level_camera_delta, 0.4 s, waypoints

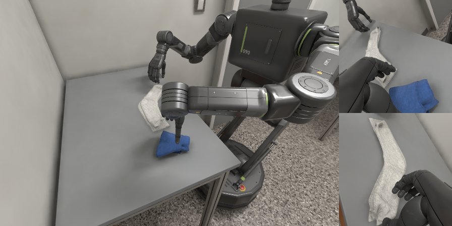R -55 452 893, 3 100 4, -46 5 -89, 50, tips 15 14 125, 21 79 125, 4 79 125, -13 80 121, -28 82 109. L 22 426 450, 0 100 0, 6 0 -100, 96, tips 15 12 123, 21 -104 125, 4 -106 125, -12 -107 122, -28 -102 103. Base. Camera 707, 0 62 78, 100 0 0

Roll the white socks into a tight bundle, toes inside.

R506549507500497500501t500500500i500500500m500500500r500500500l500500500 L506561504500500500500t500499500i500498500m500500500r500500500l500499499 B500500500
